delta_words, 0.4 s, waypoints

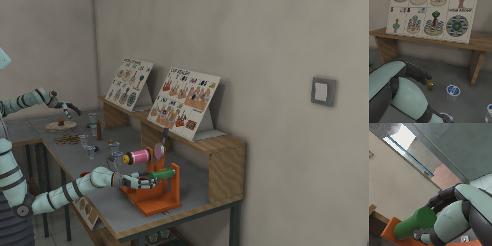R -125 579 1293, 85 -3 53, 53 17 -83, 36, tips 13 15 104, 18 63 105, 3 63 105. L -581 479 1861, 67 70 -22, -31 0 -95, 76, tips 13 5 104, 18 -83 106, 3 -84 105. Base. Camera 731, 0 27 96, 100 0 0

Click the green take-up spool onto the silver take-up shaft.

R left 1 tipaway 0 open 5t500498500i500503500m500503500 L left 1 tipaway 0 open 1m500500500 B500500500
